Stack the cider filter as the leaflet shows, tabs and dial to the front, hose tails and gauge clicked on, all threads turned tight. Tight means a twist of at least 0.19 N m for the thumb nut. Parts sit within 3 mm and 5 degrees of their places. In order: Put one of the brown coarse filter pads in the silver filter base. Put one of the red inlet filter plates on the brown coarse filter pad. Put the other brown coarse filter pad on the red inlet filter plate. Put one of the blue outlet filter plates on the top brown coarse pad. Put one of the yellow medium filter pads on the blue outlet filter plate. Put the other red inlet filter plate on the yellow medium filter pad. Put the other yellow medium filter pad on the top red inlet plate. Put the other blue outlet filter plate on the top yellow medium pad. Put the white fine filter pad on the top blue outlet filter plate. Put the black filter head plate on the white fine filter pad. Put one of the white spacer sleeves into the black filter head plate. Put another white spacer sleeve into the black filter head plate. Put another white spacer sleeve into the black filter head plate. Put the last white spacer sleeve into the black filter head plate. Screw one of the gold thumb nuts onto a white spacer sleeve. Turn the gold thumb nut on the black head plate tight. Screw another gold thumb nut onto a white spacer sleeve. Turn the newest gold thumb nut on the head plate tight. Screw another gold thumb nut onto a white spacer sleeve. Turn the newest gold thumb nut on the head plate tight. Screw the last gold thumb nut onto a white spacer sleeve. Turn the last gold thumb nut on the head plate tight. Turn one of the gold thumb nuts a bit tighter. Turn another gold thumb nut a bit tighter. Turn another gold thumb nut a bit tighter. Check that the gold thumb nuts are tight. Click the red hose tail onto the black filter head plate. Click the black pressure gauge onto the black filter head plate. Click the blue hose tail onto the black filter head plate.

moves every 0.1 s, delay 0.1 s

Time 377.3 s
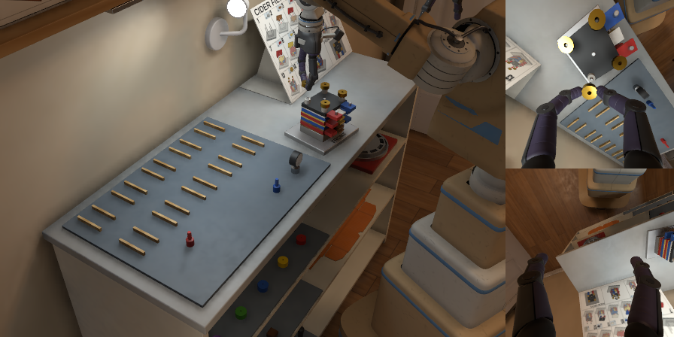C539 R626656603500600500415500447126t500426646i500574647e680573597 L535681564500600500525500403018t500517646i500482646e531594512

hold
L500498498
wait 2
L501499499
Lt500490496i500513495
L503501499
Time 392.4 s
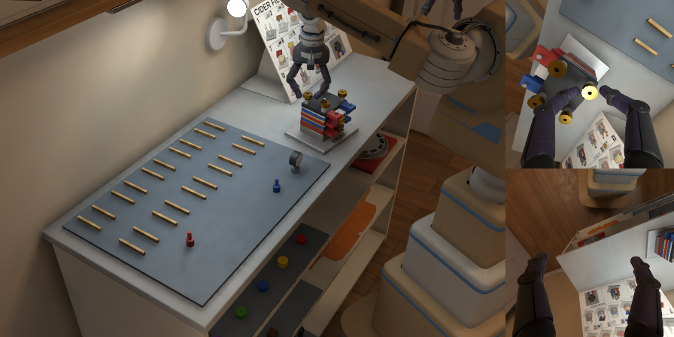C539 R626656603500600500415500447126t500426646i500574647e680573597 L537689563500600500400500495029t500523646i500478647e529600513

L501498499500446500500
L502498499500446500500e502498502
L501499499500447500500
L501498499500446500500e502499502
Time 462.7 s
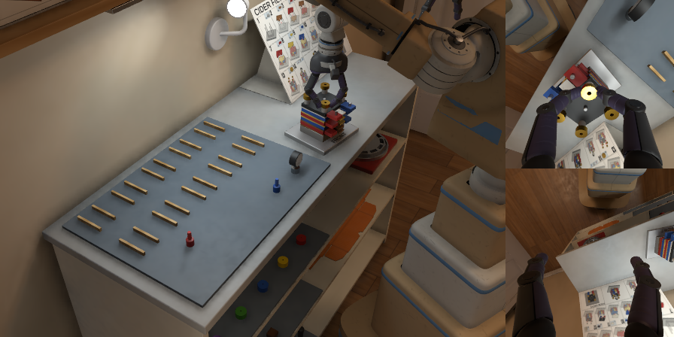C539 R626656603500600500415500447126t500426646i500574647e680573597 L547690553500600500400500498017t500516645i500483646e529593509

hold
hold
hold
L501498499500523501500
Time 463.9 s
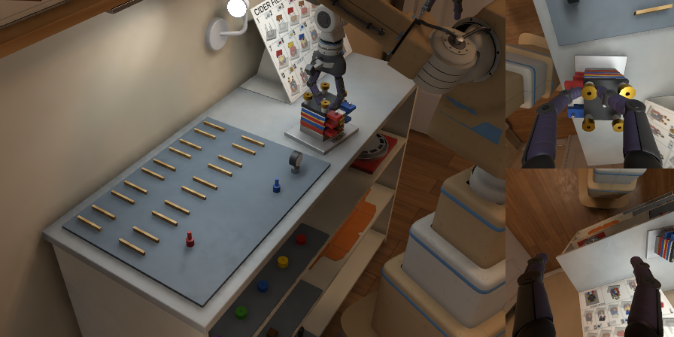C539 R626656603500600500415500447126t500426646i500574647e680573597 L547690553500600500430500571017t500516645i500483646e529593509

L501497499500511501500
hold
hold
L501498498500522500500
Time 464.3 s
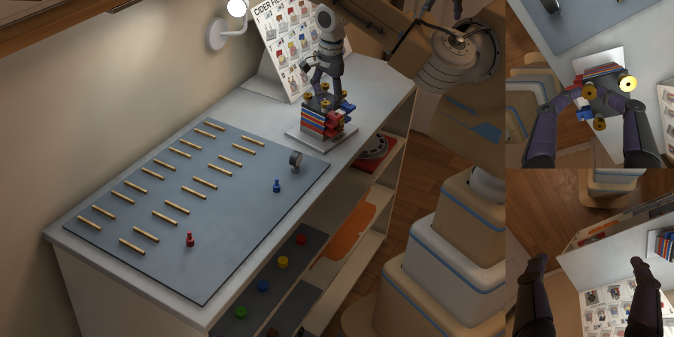C539 R626656603500600500415500447126t500426646i500574647e680573597 L547690553500600500444500583017t500516646i500483646e529592509

L501498498500542500500e498504500
L501497499500532500500
L501498499500512500500
hold
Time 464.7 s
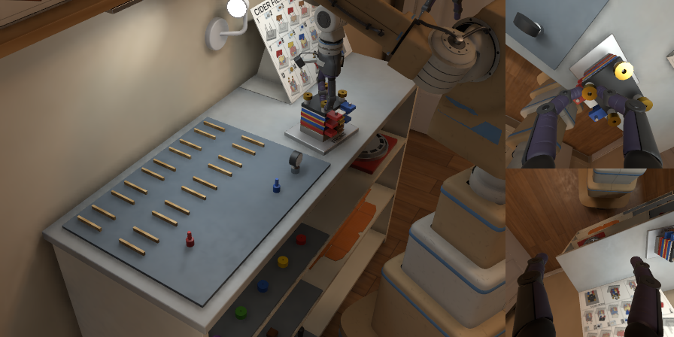C539 R626656603500600500415500447126t500426646i500574647e680573597 L547690553500600500480500598017t500517646i500483646e529593509

L502498499500501500500
L502498499500505500500
L502498499500524500500
L503498499500540500500
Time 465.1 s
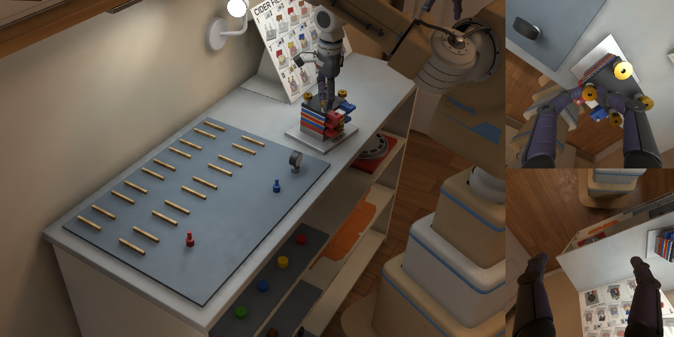C539 R626656603500600500415500447126t500426646i500574647e680573597 L546690553500600500488500599017t500517646i500484646e529593509

L504498499500530500500t500479490i500528487
L506498499500513500500
hold
hold
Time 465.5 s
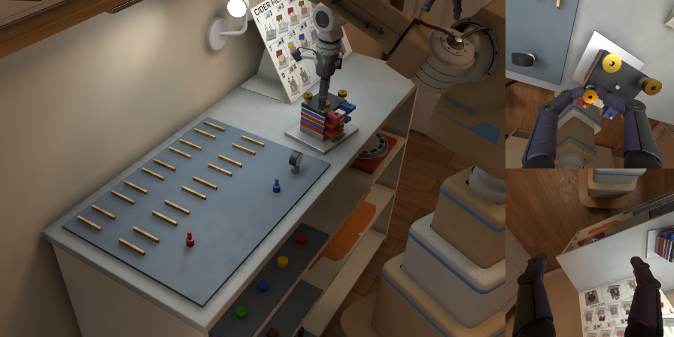C539 R626656603500600500415500447126t500426646i500574647e680573597 L546690553499600500521500598015t500517646i500485646e530592509

Lt500484493i500521491
Lt500494498i500507498
Lt500501500i500499500
Lt500503500i500497500
Lt500504500i500496500
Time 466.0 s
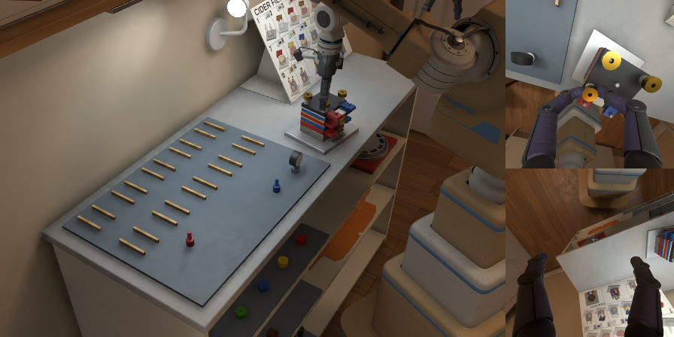C539 R626656603500600500415500447126t500426646i500574647e680573597 L547690553500600500522500598020t500519646i500482646e530592509

Lt500506500i500494500
Li500494500
hold
hold
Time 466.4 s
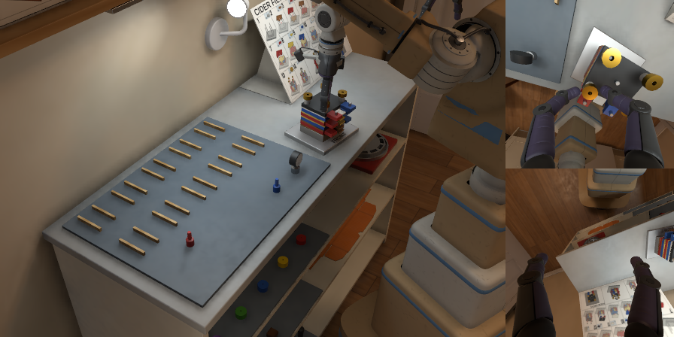C539 R626656603500600500415500447126t500426646i500574647e680573597 L547690553500600500522500597032t500525646i500477646e530592509

hold
hold
L501490499
L501483500500497500500
L499484501500483500500
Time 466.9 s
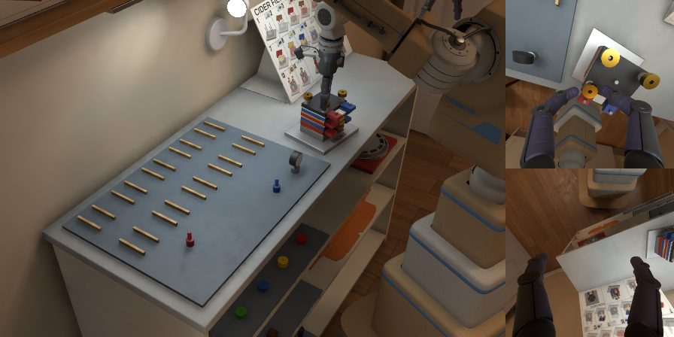C539 R626656603500600500415500447126t500426646i500574647e680573597 L547688553500600500522500598034t500526646i500475646e530591509

L497489503500467500500
L496494504500457500500
L495497505500452500500
L495499505500451500500e500506504
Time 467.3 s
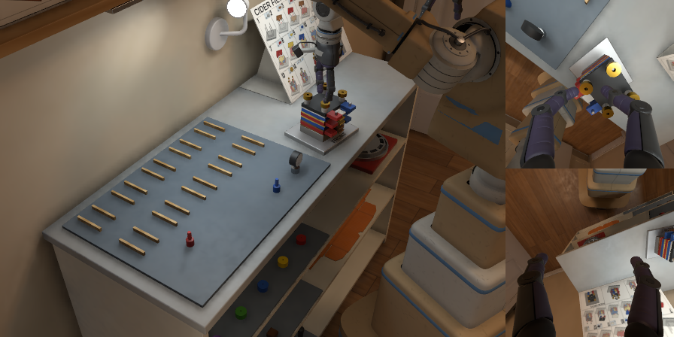C539 R626656603500600500415500447126t500426646i500574647e680573597 L545684555500600500470500596034t500526646i500475646e529590508

L495499504500452500500
L495498504500451500500
L495499504500451500500
L496499505500452500500
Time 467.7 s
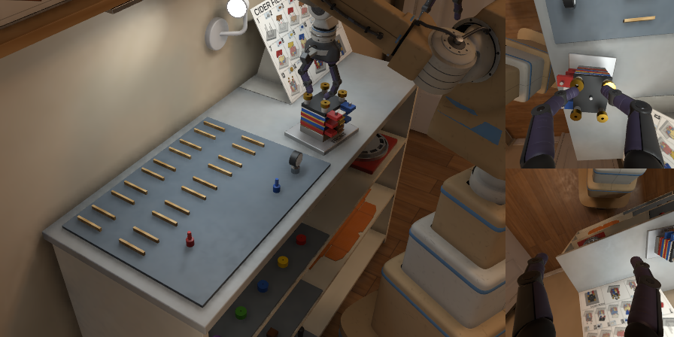C539 R626656603500600500415500447126t500426646i500574647e680573597 L542684557500600500409500542034t500526646i500475646e528594509

L496499505500452500500e501505505
L495498505500451500500e504498505
L495498505500451500500e504500506
L495498505500452501500e502504505
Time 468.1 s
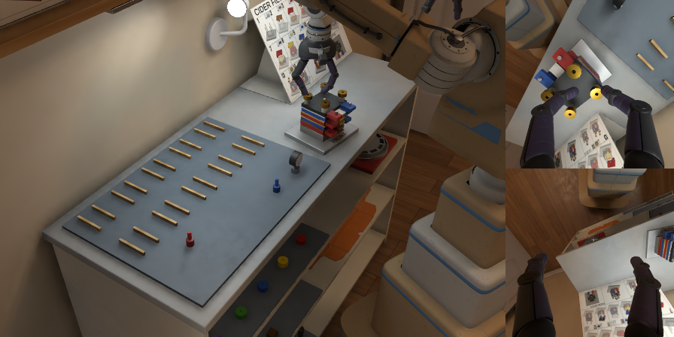C539 R626656603500600500415500447126t500426646i500574647e680573597 L540684560500600500402500480034t500526646i500475646e529595510

L495499504500451501500e503502505
L496499504500452500500e503502505
L496498504501455500500e502504505
L497499503500465500500e502502504
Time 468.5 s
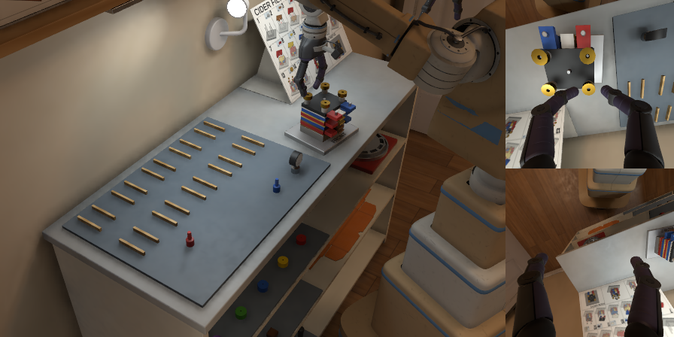C539 R626656603500600500415500447126t500426646i500574647e680573597 L537684562500600500440500420034t500526646i500475646e530596511

L499499502500479500500
L500498501500490501500e503498503
hold
hold
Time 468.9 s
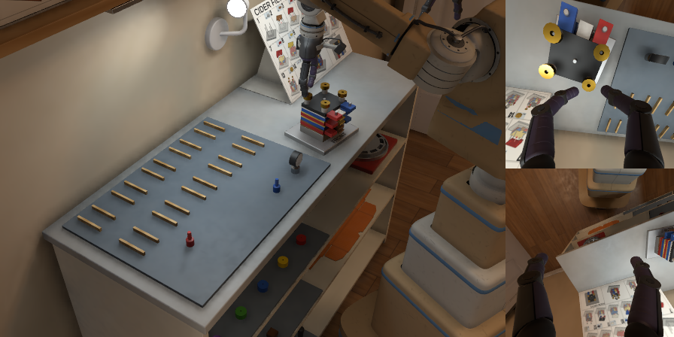C539 R626656603500600500415500447126t500426646i500574647e680573597 L536684563499600500464499407034t500526646i500475646e530596512

L502499499500500500500
hold
L501499499
L501501499500503500500
L502505499500506500500
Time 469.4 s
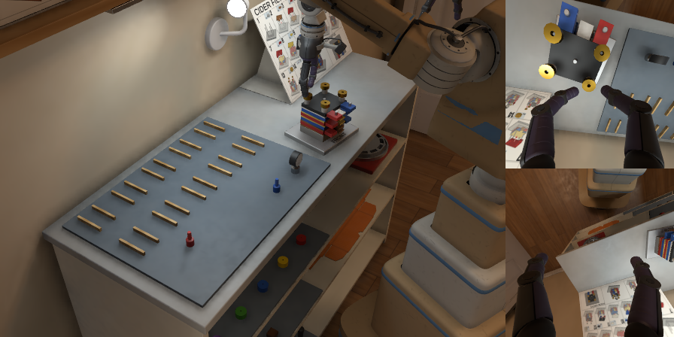C539 R626656603500600500415500447126t500426646i500574647e680573597 L536685563500600500463499407034t500526646i500475646e530596512

L502508499501508500500
L502509500501508500500
L502508500
L501507499
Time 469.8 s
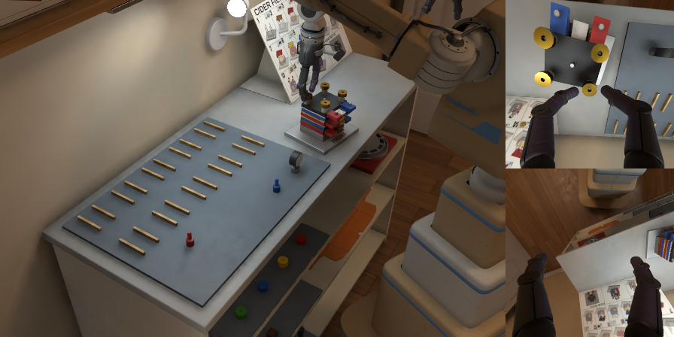C539 R626656603500600500415500447126t500426646i500574647e680573597 L537689563500600500454500411034t500526646i500475646e530598513

L501504499
L501500499500500500500
hold
Lt500494500i500504501
hold
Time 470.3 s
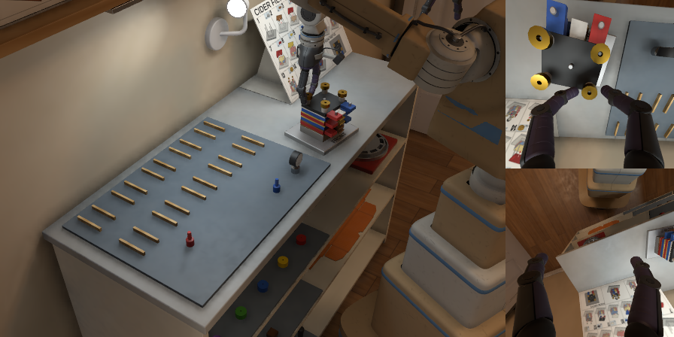C539 R626656603500600500415500447126t500426646i500574647e680573597 L537690563500600500454500411032t500524646i500476646e530599513

Lt500494500i500504500
Lt500494500i500506500
Lt500494500i500506500
Lt500499500i500505500
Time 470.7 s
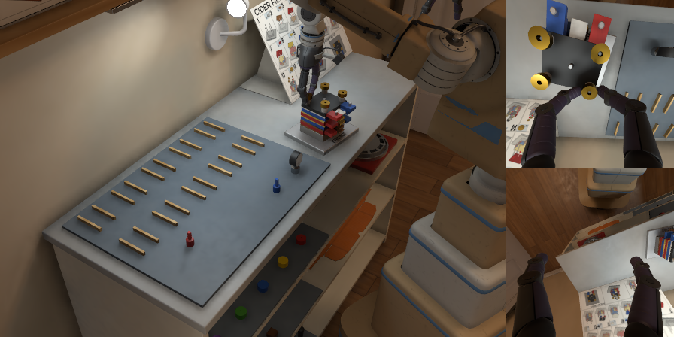C539 R626656603500600500415500447126t500426646i500574647e680573597 L537690563500600500454500411020t500518647i500481647e530599513

Lt500495498i500506498
Lt500487494i500518492
Lt500478490i500528486
Lt500477489i500531484
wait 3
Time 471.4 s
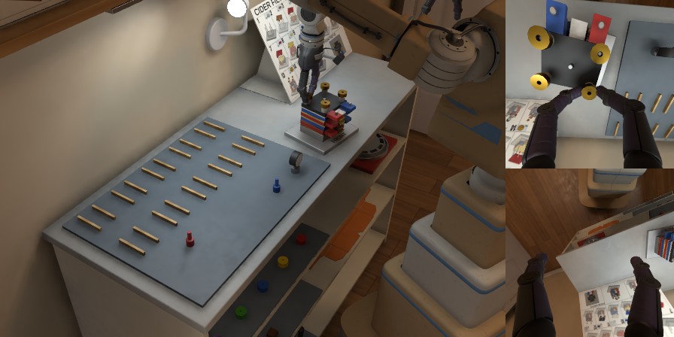C539 R626656603500600500415500447126t500426646i500574647e680573597 L537690563500600500454500411017t500516646i500483646e530599513

hold
L502498500
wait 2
L502498500500520500500
L502498500500536500500
L502498500500527500500
hold
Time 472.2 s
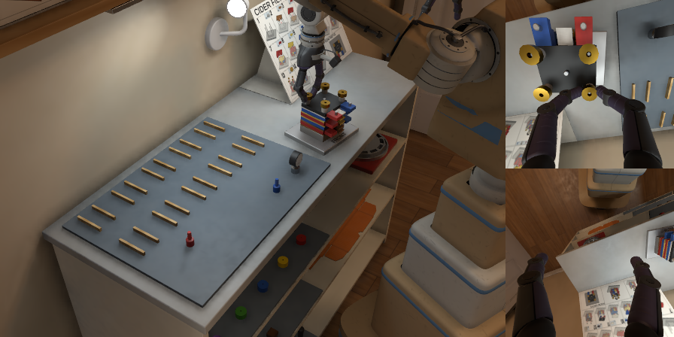C539 R626656603500600500415500447126t500426646i500574647e680573597 L537690563500600500429500429016t500516646i500483646e530598513

hold
hold
L500498502501501501500t500488496i500515494
Lt500499500i500501500e503497502
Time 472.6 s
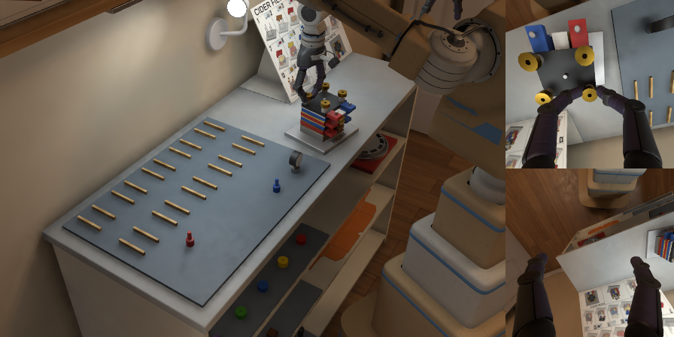C539 R626656603500600500415500447126t500426646i500574647e680573597 L537690562500600500426500432016t500517646i500484646e530598514

L499498502501499500500t500502500i500498500
L499498502500494500500t500504499i500496500
L500498501500481500500t500504499i500495500
L501498499500471500500t500504499i500495500
